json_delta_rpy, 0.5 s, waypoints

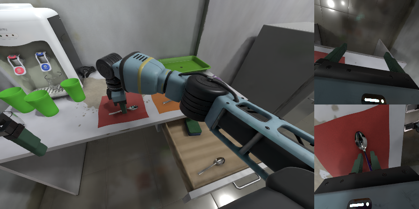R 643 15 141, 0 -1 -100, -100 3 0, 22. L 420 242 282, 0 0 -100, 0 100 0, 110. Base. Head -17 43. Camera 244 -24 514, 70 -22 -68, -29 -96 0

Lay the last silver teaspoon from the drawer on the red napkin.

{"right": {"position": {"x": -29.9, "y": -34.4, "z": 26.4}}, "left": {"position": {"x": -0.1, "y": 0.0, "z": 0.0}}, "base": {"forward": -0.2, "left": -0.2, "turn_left": 0.0}, "head": {"pan": -0.1, "tilt": 0.0}}
